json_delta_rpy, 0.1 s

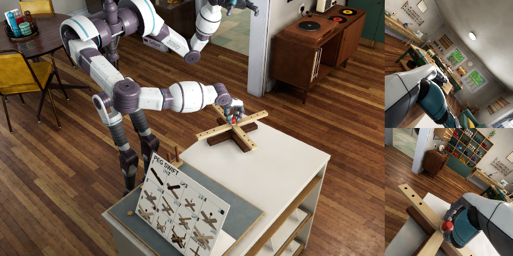R 695 187 116, 2 -2 -100, 13 99 -2, 21, tips 21 39 152, 35 81 154, 9 78 153. L 518 488 562, 68 -72 -12, -73 -68 -2, 119, tips 21 14 152, 30 -130 154, 6 -130 154. Base. Camera 1612 -1044 1329, -54 55 -64, 74 67 -6

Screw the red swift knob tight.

{"right": {"position": {"x": -0.6, "y": -0.2, "z": -0.1}, "rotation": {"roll": 0.0, "pitch": 0.1, "yaw": -5.7}, "grip": 0.05}}
